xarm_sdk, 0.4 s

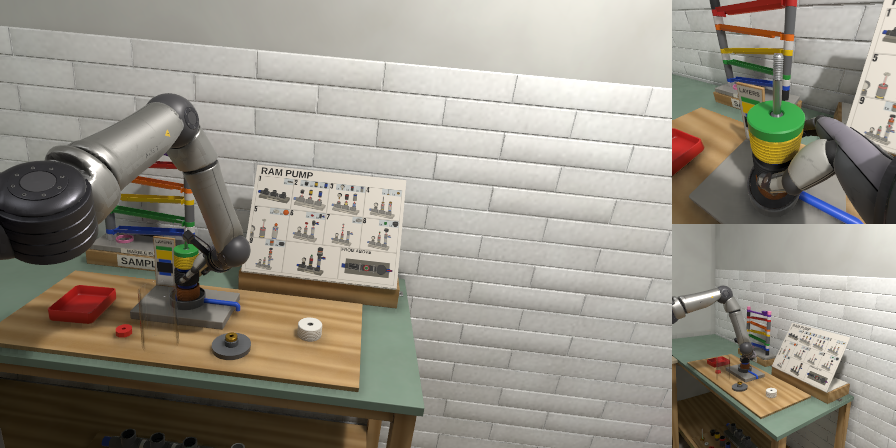R 468 -357 111, 31 63 -71, 90 -43 0, 50, tips 13 8 105, 20 71 105, 5 71 105, -8 34 52. Base. Camera -521 -266 611, 85 -40 -34, -40 -91 9
arm.set_servo_cartesian([468.4, -357.5, 111.0, -179.9, -44.7, 64.2])
arm.set_gripper_position(526)
arm.move_thumb(12.7, 8.3, 104.5)
arm.move_index(19.8, 70.9, 105.3)
arm.move_middle(5.3, 70.7, 104.9)
arm.move_ring(-8.1, 33.6, 51.8)
base.move(0.0, 0.0, 0.0)

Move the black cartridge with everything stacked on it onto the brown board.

arm.set_servo_cartesian([468.3, -357.6, 118.2, -179.9, -44.8, 64.2])
arm.set_gripper_position(370)
arm.move_thumb(12.7, 24.3, 102.5)
arm.move_index(19.5, 63.6, 104.7)
arm.move_middle(5.3, 61.2, 103.3)
arm.move_ring(-8.1, 33.6, 49.1)
